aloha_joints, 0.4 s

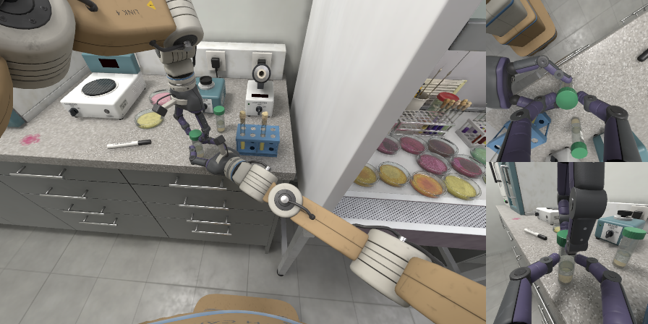R joints 38 -5 -61 71 1 -17 120, 513 171 56, 63 75 -18, 77 -64 0, 22, tips 0 -19 146, 0 20 146. L joints 113 -3 -135 50 -67 45 24, 517 176 96, 1 0 -100, 49 87 1, 29, tips 0 23 145, 0 -23 146. Torso joints 525. Camera 98 7 481, 65 5 -76, 8 -100 0
[1.964, -0.048, -2.355, 0.869, -1.164, 0.784, 0.420, 0.23, 0.000, 0.023, 0.145, 0.000, -0.023, 0.146, 0.657, -0.089, -1.066, 1.232, 0.012, -0.288, 2.086, 0.17, 0.000, -0.019, 0.146, 0.000, 0.020, 0.146, 0.525]

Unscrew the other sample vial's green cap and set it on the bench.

[1.918, -0.075, -2.290, 0.741, -1.296, 0.757, 0.951, 0.11, 0.000, 0.010, 0.141, 0.000, -0.003, 0.140, 0.657, -0.089, -1.066, 1.233, 0.013, -0.289, 2.085, 0.06, 0.000, -0.006, 0.141, 0.000, -0.001, 0.138, 0.525]
